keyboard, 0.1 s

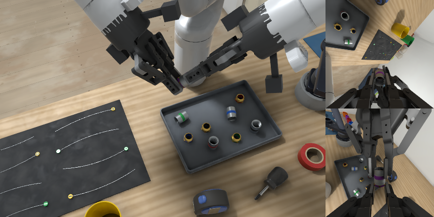R 10 443 338, 63 67 -40, -21 -34 -92, 21. L 59 419 336, -74 66 -8, -41 -54 -74, 22. Camera 664, -2 85 53, 100 2 0

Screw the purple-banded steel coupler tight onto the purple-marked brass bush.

R> x21 L> d1 w1 k8 e7 x22
